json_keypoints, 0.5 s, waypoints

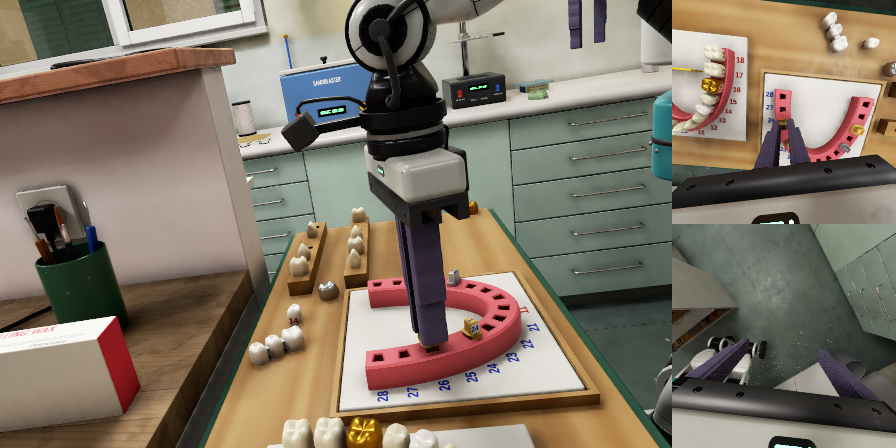R 407 -375 261, 0 0 -100, 0 -100 0, 128. L 155 639 77, 0 0 -100, 83 -56 0, 14. Base. Camera -113 957 322, 72 -62 -31, -68 -72 -16
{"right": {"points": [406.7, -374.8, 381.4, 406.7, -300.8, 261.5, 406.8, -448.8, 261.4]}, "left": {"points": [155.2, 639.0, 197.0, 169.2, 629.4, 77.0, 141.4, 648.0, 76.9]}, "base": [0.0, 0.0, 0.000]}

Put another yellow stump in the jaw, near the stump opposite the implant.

{"right": {"points": [406.8, -374.6, 381.4, 406.9, -300.5, 261.4, 406.9, -448.5, 261.4]}, "left": {"points": [155.0, 639.2, 179.5, 163.5, 633.2, 59.5, 146.9, 644.4, 59.4]}}
